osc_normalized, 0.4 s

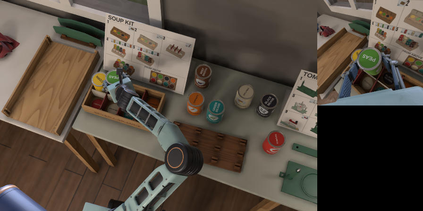R 622 209 175, 55 48 -68, 66 -76 0, 74. Camera -12 -242 1575, 37 15 -92, 26 -96 -6

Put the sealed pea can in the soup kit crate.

[0.000, 0.009, -0.135, 0.000, 0.000, 0.000, 0.07]
